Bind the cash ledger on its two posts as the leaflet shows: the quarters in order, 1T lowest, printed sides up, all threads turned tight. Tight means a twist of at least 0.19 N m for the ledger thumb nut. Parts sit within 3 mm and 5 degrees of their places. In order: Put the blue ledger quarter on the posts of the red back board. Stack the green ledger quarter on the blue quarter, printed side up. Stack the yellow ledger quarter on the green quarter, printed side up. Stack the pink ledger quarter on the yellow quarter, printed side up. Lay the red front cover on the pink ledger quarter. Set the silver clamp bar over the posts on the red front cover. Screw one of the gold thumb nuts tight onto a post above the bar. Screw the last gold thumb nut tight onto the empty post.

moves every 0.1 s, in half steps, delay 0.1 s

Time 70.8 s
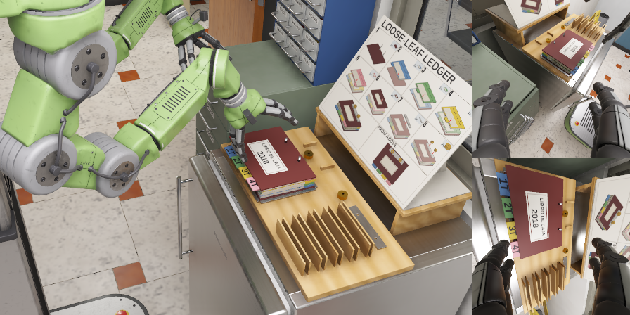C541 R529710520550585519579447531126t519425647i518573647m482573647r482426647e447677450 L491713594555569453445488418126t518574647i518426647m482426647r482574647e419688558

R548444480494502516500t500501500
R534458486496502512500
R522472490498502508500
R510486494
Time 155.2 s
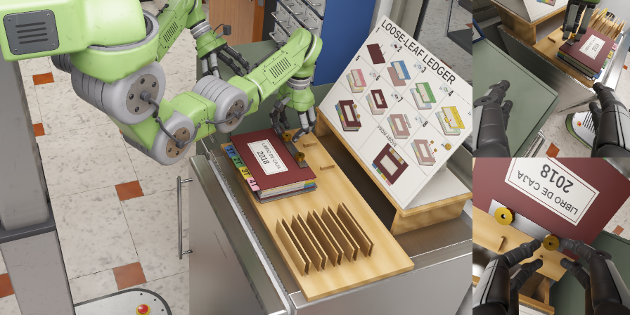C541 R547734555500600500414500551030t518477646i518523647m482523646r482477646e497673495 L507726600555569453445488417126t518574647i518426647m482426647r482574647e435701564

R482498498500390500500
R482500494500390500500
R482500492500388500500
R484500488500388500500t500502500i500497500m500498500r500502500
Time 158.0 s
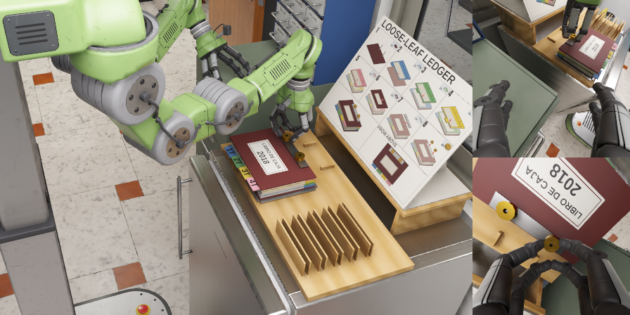C541 R548735554499600500425500567019t518483646i518518647m482505642r482494642e498673495 L507726600555569453445488417126t518574647i518426647m482426647r482574647e435701564

R508498484500612500500
R504498484500612500500e502494492
R502498482500612500500t500519491i500473488m500487493r500513493
R498498482500614500500i500475489m500488494r500512494
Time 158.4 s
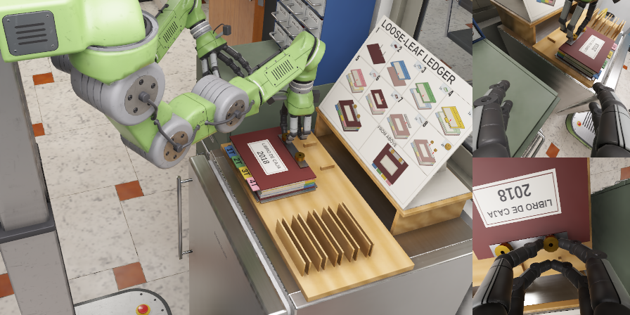C541 R549735551500600500490500599019t518482647i518517646m482505642r482494642e498672493 L507726600555569453445488417126t518574647i518426647m482426647r482574647e435701564

R494498482500614500500t500519492
R490498484500612500500i500476490
R488498486500612500500t501520491i500475489m500487493r500513494
R486498490500614500500e490494492
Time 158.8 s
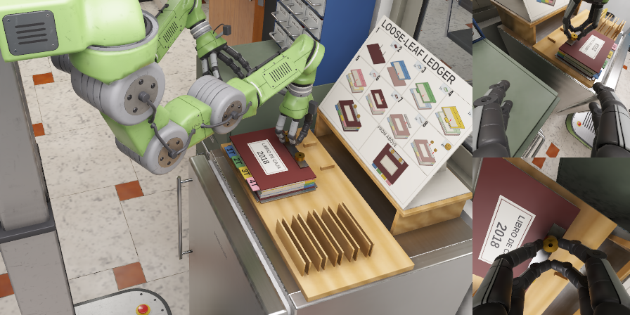C541 R548735548500600500568500573019t518482647i518517646m482505642r482494642e496670490 L507726600555569453445488417126t518574647i518426647m482426647r482574647e435701564

R484498492500614500500e490506492
R482498496500612500500e490506496
R482498500500612500500e490506498
R484498504500612500500e492500502
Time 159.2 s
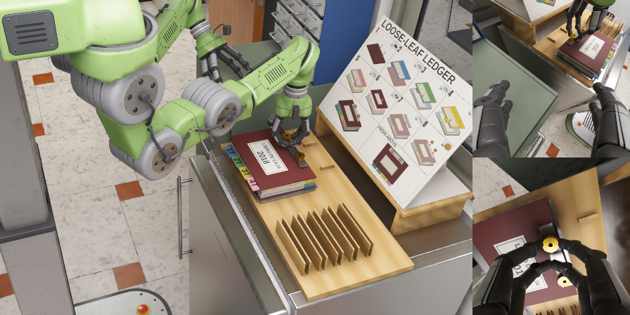C541 R545735546500600500600500496019t519482647i518517646m482505642r482494642e493670488 L507726600555569453445488417126t518574647i518426647m482426647r482574647e435701564

R484498506500612500500t500515494i500481492m500490495r500510495e494496504
R486498510500614500500t500505498i500493498m500497498r500503498e496498506
R490498510500598500500t500499500i500501500m500501500r500499500e500502508
R498496500500518500500t500498500m500501500r500499500e502506504
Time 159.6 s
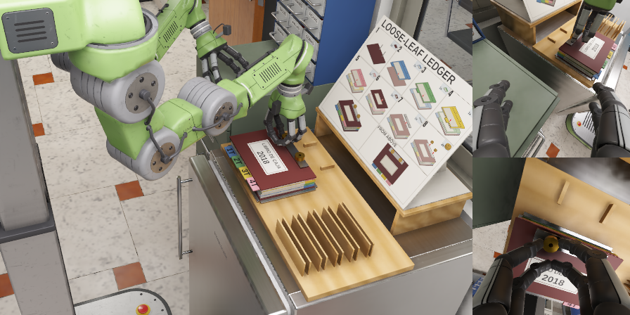C541 R541735548500600500562500422020t518482647i518518647m482505642r482494643e492670489 L507726600555569453445488417126t518574647i518426647m482426647r482574647e435700564

R506494490500434500500t500498500i500501500m500502500r500498500
R510494486500396500500t500498500i500501500m500502500r500498500
R512496488502388500500t500495500i500504500m500507501r500492501
R514500490502388500500m500511503r500489503
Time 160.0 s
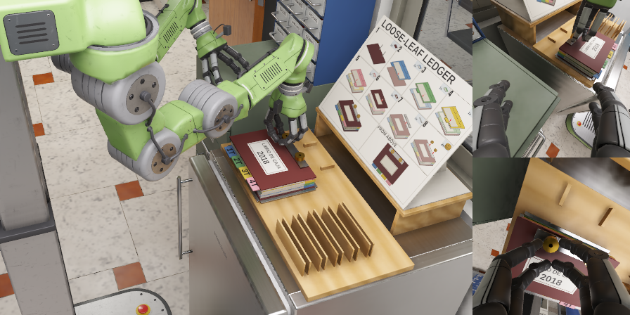C541 R542734547500600500581500441025t518479647i518520647m482508643r482492643e492672488 L507726600555569453445488417126t518574647i518426647m482426647r482574647e435701564

R516500494500388500500t500498500i500502500m500512503r500489503
R516498498500388500500t500501500m500509503r500492503
R514498502500388500500m500506501r500495501
R512498504500388500500
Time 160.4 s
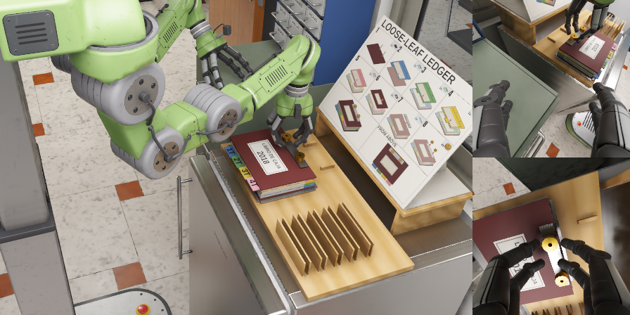C541 R546734547500600500595500532031t518476647i518523647m482520646r482480646e495674489 L507726600555569453445488417126t518574647i518426647m482426647r482574647e435701564

R512498508502388500500m500502500r500498500
R508498510502390500500
R506498512500390500500
R502500514500388500500
